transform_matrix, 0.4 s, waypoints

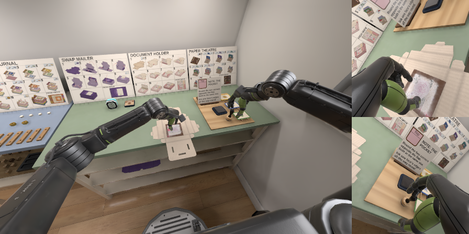R 462 -386 943, 0 0 -100, 100 -10 0, 55, tips 15 12 124, 24 82 126, 7 82 125, -10 40 66, -21 39 59. L 524 -97 835, 0 -1 -100, -78 63 -1, 21, tips 15 -22 124, 16 -72 125, 6 -44 73, -10 -40 65, -21 -39 59. Base. Head -12 44. Camera 103 -21 1316, 70 -15 -70, -21 -98 0
right matrix: 0.095 0.995 0.005 0.462 0.995 -0.095 0.004 -0.386 0.004 0.005 -1.000 0.943; gripper: 0.055; thumb: 0.015 0.012 0.124; index: 0.024 0.082 0.126; middle: 0.007 0.082 0.125; ring: -0.010 0.040 0.066; little: -0.021 0.039 0.059
left matrix: -0.629 -0.778 -0.003 0.524 -0.777 0.629 -0.012 -0.097 0.012 -0.005 -1.000 0.835; gripper: 0.021; thumb: 0.015 -0.022 0.124; index: 0.016 -0.072 0.125; middle: 0.006 -0.044 0.073; ring: -0.010 -0.040 0.065; little: -0.021 -0.039 0.059
base: 0.000 0.000 0.000
head: -0.211 0.769

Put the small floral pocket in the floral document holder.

right matrix: 0.105 0.994 -0.007 0.462 0.994 -0.105 0.004 -0.385 0.004 -0.008 -1.000 0.944; middle: 0.006 0.082 0.125
left matrix: -0.628 -0.778 0.000 0.525 -0.778 0.628 -0.011 -0.097 0.009 -0.007 -1.000 0.820; gripper: 0.025; thumb: 0.015 -0.019 0.125; index: 0.015 -0.074 0.125; middle: 0.006 -0.044 0.074; ring: -0.010 -0.040 0.066; little: -0.022 -0.039 0.059
head: -0.199 0.767
